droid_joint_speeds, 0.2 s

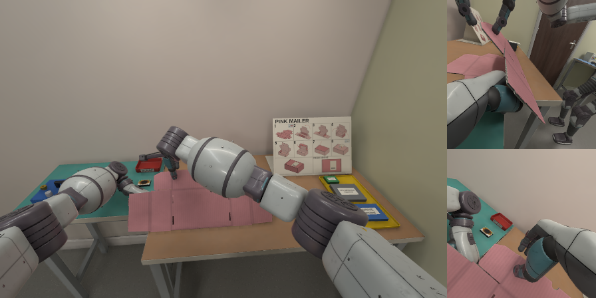R joints 88 -3 -74 71 31 -67 49, 804 322 169, 11 5 -99, 90 41 12, 35, tips 22 30 154, 30 86 154, 6 86 154. L joints 76 38 -62 30 118 -105 -69, 665 417 -3, -66 -27 -70, -34 94 -5, 0, tips 45 -96 117, 40 -136 149, 8 -50 80. Torso joints 497. Base. Head 9 32. Camera 191 14 686, 84 14 -53, 16 -99 0

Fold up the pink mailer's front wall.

[0.20, -0.07, -0.28, -0.32, 0.33, 0.22, 0.04, 0.70, 0.000, 0.000, 0.000, 0.000, 0.000, 0.000, 0.000, 0.000, 0.000, 0.01, 0.01, 0.00, 0.02, 0.00, 0.00, 0.01, 1.00, 0.000, 0.000, 0.000, 0.000, 0.000, 0.000, 0.000, 0.000, 0.000, -0.003, 0.000, 0.000, 0.00, 0.00, 0.00]
